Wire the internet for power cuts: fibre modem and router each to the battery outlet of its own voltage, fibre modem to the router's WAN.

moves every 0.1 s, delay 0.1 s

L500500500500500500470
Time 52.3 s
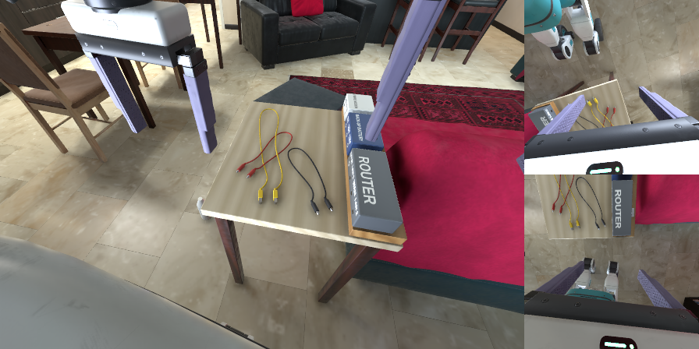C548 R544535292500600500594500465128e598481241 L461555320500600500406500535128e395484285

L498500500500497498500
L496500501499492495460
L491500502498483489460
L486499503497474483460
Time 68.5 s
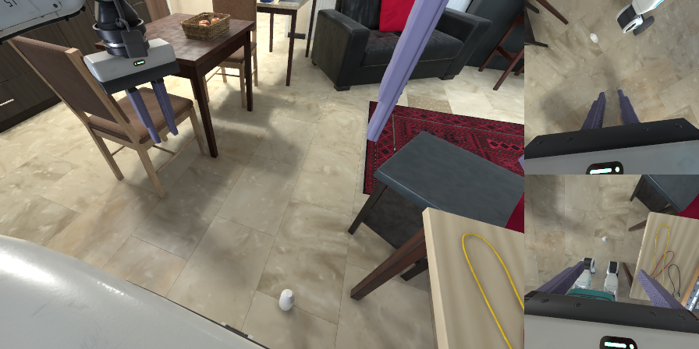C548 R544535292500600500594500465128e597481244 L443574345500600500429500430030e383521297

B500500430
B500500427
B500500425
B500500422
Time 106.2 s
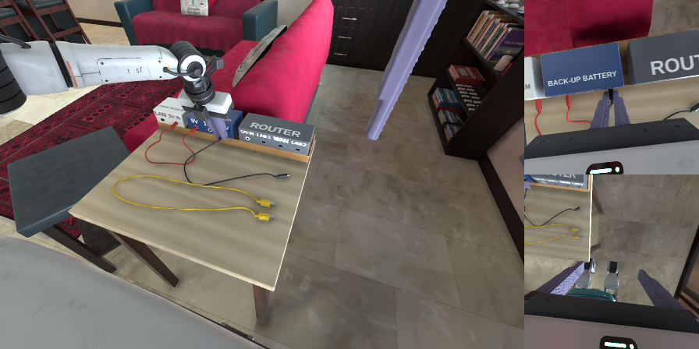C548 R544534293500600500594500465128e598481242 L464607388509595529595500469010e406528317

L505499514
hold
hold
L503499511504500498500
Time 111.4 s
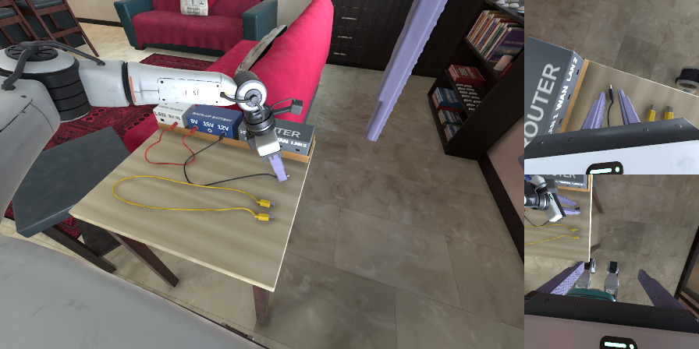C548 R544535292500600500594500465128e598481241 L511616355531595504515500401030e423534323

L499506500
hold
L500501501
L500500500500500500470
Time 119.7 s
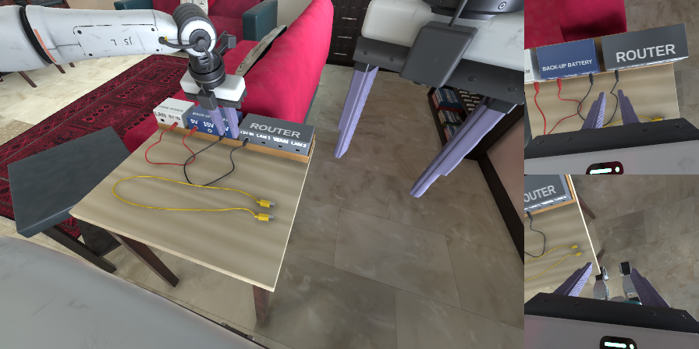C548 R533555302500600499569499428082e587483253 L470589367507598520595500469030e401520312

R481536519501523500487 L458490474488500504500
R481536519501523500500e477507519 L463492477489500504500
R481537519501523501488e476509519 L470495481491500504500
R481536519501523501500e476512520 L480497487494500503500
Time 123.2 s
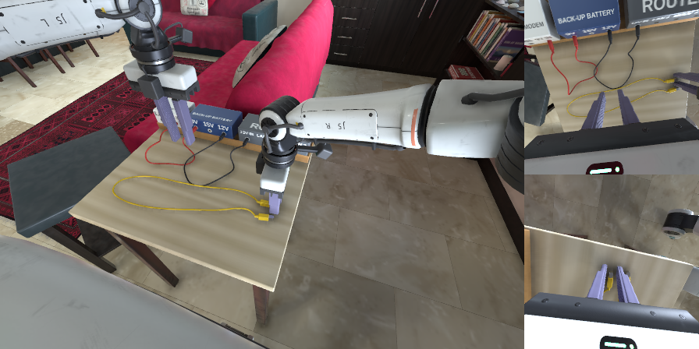C548 R506618329500600500476500403007e557522282 L449584354500600500595500469030e391520305

hold
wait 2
R500496500 L502500499499501498500
R500491501500499501500 L506499499499502495500
R500483502501499501500 L511498497498504491500
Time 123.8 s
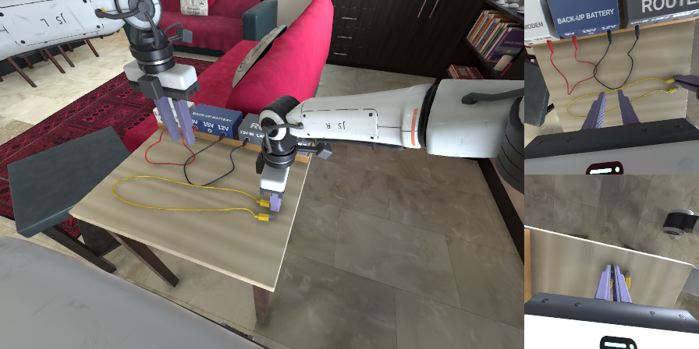C548 R506617329500600500477500403007e557522282 L450584353502600499595498468030e391521305

R500476502502498501500 L517498495496507487500
R499471505505494503500 L523498493496509483500
R498469509508490505500 L527497492496510479500
R498474512513484506500 L529497491496511477500
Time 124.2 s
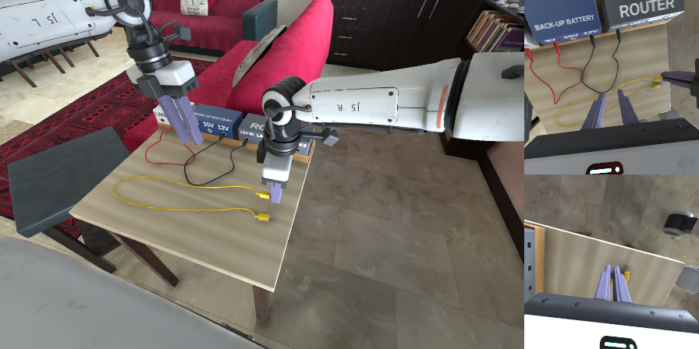C548 R506606331496600506483505402007e563514280 L458583351523597493588476459030e388524303

R498481515518479507500 L529497492496511476500
R497487516522477507500 L530496492498510475500e494510496
R497490516524477506500 L530496491499509475500e494508495
R496492515525478505500 L530499491500508476500e496510497
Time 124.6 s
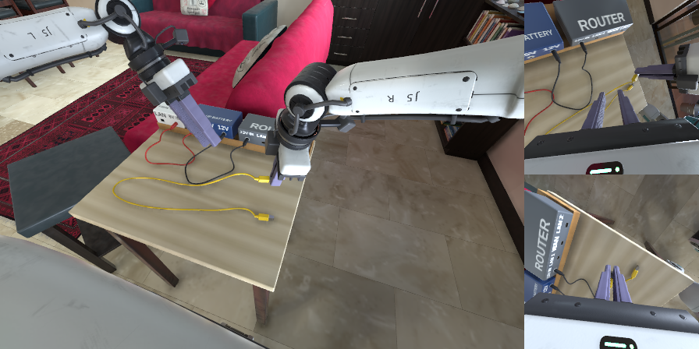C548 R504599338481593531512533406007e575509275 L471581348554582483566446447030e386529301

R497493516525479503500 L530502492500507478500e499515501
R497494513523482501500 L528508492500506484500e502512503
R497496510519486500500 L525514492500503490500
R498497507513491500500 L520515493500501494500
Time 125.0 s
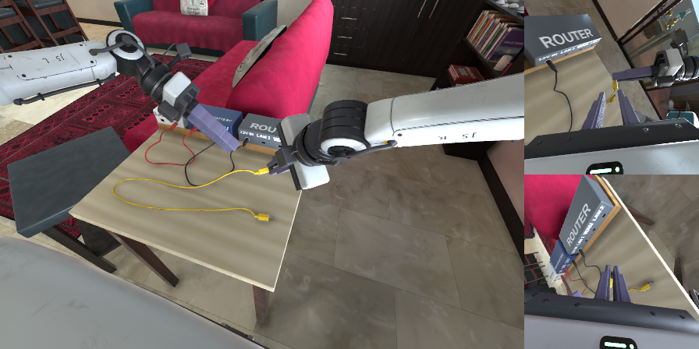C548 R503595344464575555536566434007e583508272 L485584344574564477542430442030e387533303

R499498505508495500500 L515513495500501497500
R500498503505498500500 L510509497
L506505498
R500500500500500500500
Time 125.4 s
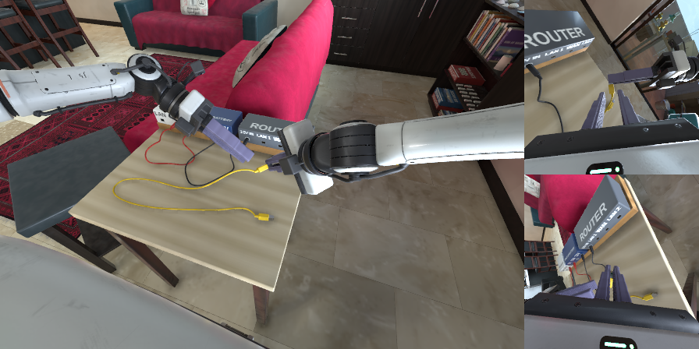C548 R503595345461571559539571441007e586511272 L490588342575561476539429441030e388535304

hold
hold
L500500500
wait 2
L502502499
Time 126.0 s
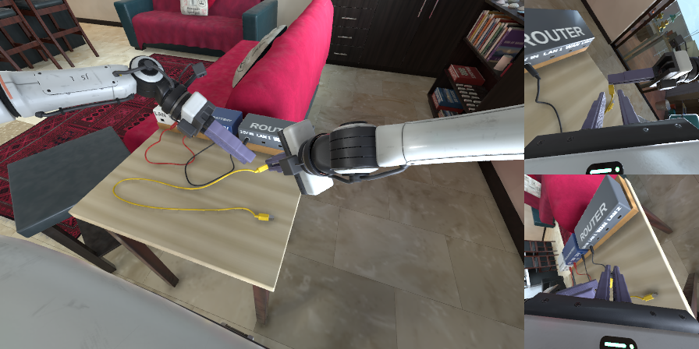C548 R503595345461571559539571441007e586511272 L490588342575562477540429441030e388535304

L505504498
L509507497
L512510496
L512511495
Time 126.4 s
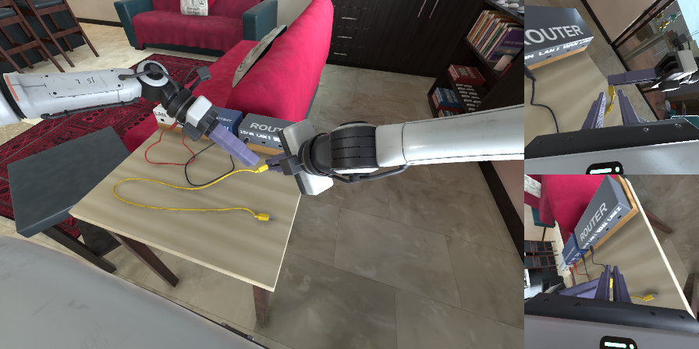C548 R503595345461571559539571441007e586511272 L494592341575562476539429441030e390536306

L511509496
L508506498
L504503499
hold
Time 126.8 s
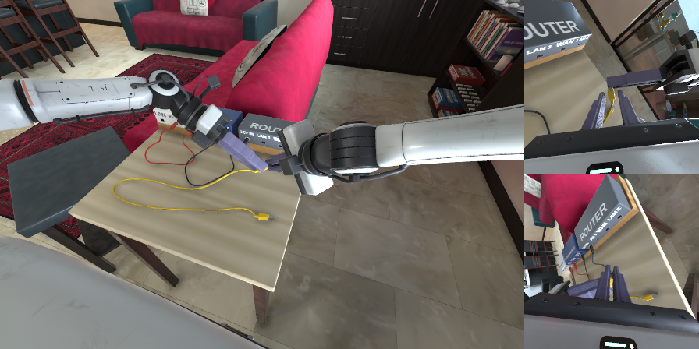C548 R503595345461571559539571441007e586511272 L497594340575562476540429441030e391537307

hold
L500501500500500499470
hold
hold
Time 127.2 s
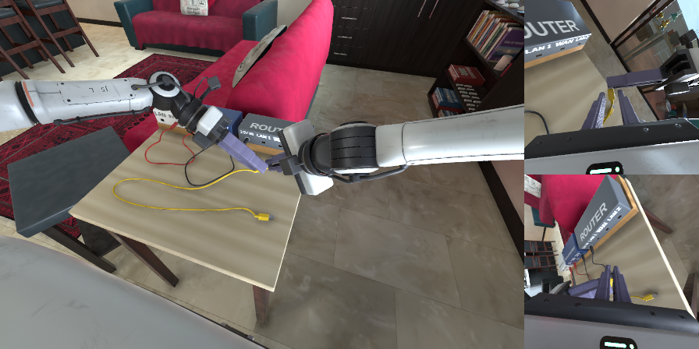C548 R503595345461571559539571441007e586511272 L497594340576561476539429441026e391537307

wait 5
R500500500500500500515
hold
hold
hold
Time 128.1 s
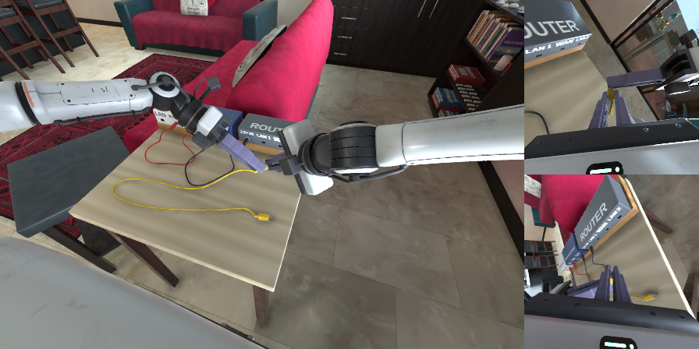C548 R503595345461571559539571441007e586511272 L497594340576561476539429441014e391537307

hold
hold
R501499499
R502496497e500494498
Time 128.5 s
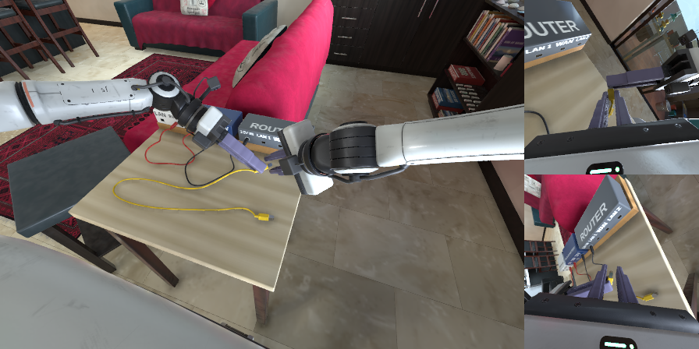C548 R503595345461571559539571441022e586511272 L497594340576561476539429441014e391537307

R504492494500500500503
R507488489
R511483484500500500504 L501500501501499501500
R515479481499500499500 L501501503502498503500
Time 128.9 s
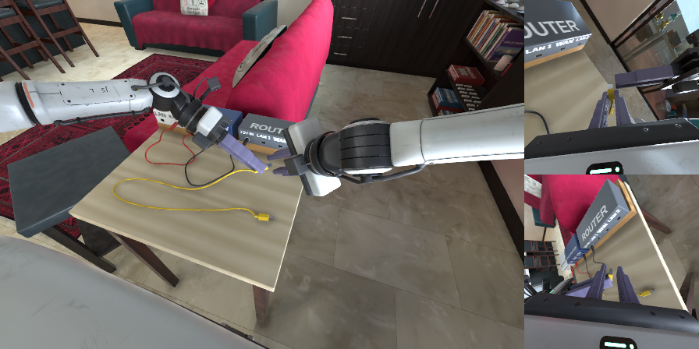C548 R506589341461571559539571441029e590506268 L497595340576561477540429441014e391537307

R521480478495500497500 L502503505503496507500
R529485477491500495500e501459474 L504505507505493511500
R536491479489500493500 L505507512508490514500
R540496480486500491500 L506509515510487517500
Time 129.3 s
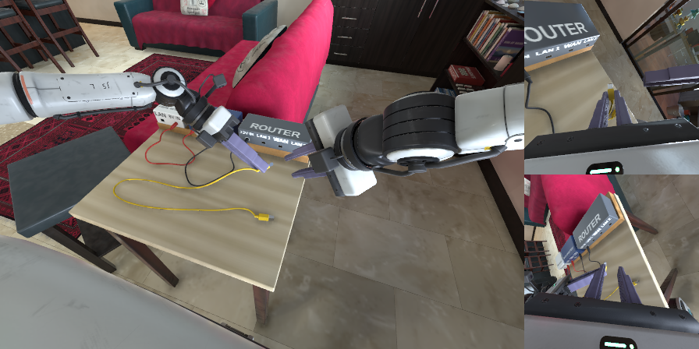C548 R518583332467579551543561434029e593492258 L499597343567574489555441441014e393533309

R541500480484500490500 L507510517512484518500
R541500480484499490500 L507509518514483518500
R542501480484499490500 L507509518515483517500
R542501480483500490500 L507510519515482516500
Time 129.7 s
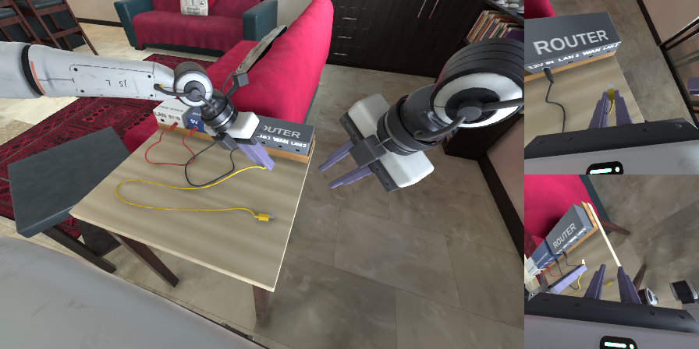C548 R536582323479592532551538423029e600493252 L502601351544588518581470449014e404522314

R542501480483500490500e502500497 L506511519516482514500e546481516
R541500480484500490500 L507510520516484513500
R537500482486500491500 L507509519513487509500
R531500485488500492500 L506509516507492505500
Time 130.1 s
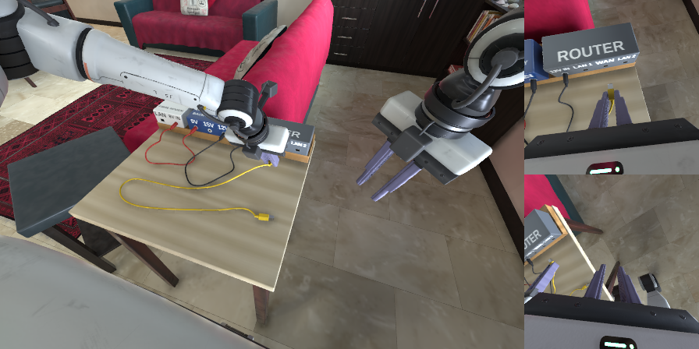C548 R554582315493599510555512417029e601493251 L505606359519587545594497466014e423517321

R523501489491500494500 L504508512503496503500
R515500493494500495500 L502505508
R509500496496500497500 L501502504
hold
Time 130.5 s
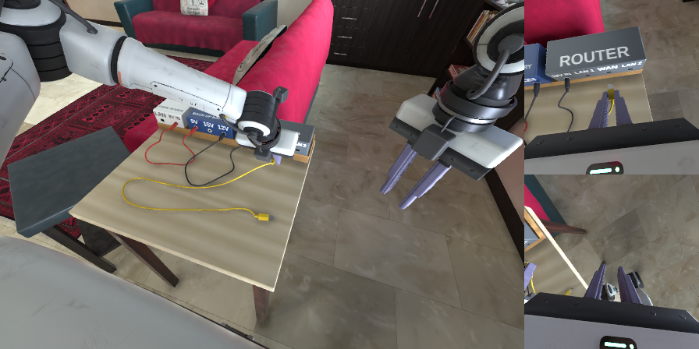C548 R561582312500600500556500417029e601493251 L506608363515586548595500469014e428518322

R500501500 L500500500
hold
hold
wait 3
L501500504
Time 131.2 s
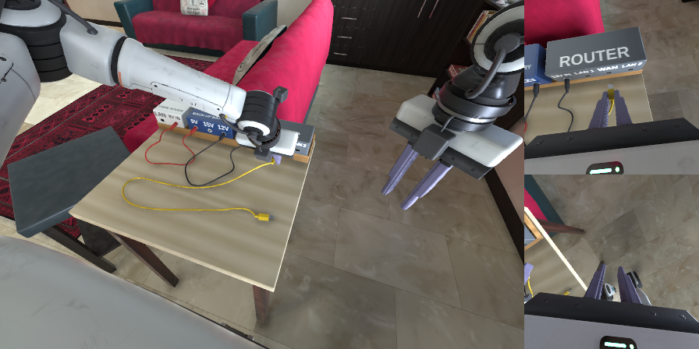C548 R561582312500600500556500417029e601493252 L506608363515586548595500469014e428518322

L503500508
L504500510
L504500510
L503500509
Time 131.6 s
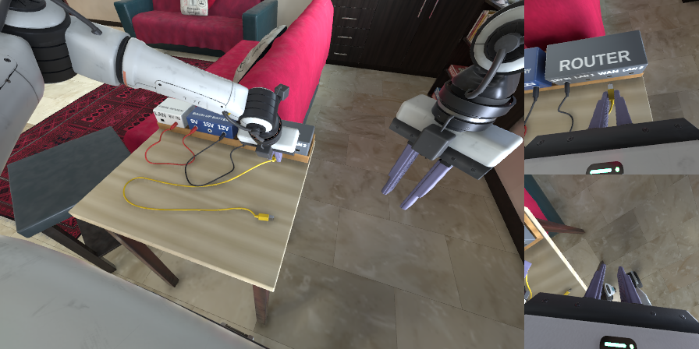C548 R561582312500600500556500417029e601493252 L507608367515587548595500469014e429519322

L502500507
L502500506
L502500505
L502500505
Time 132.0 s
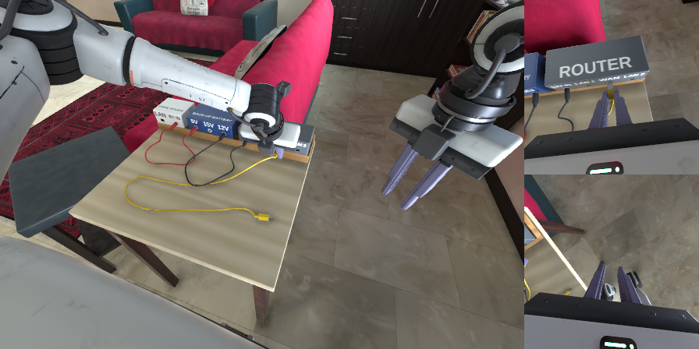C548 R561582312500600500556500417029e601493252 L508608370515587548595500469014e430519323

L502500505
L502499506
L502500508501500500500
L503499510502500499500e504498500
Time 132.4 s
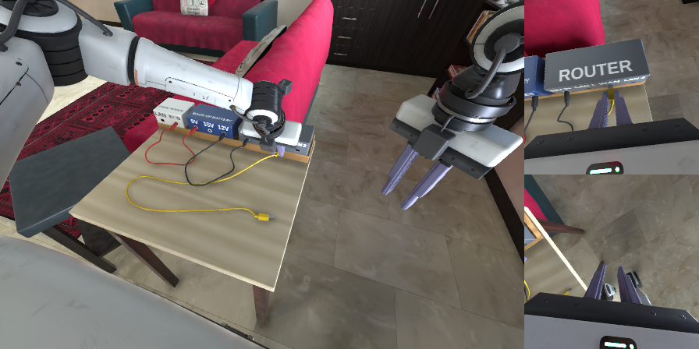C548 R561582312500600500556500417029e601493252 L509608371515587547595500469014e431520323

L503499511503500499500
L503498513504500499500
L504498514
L503498513
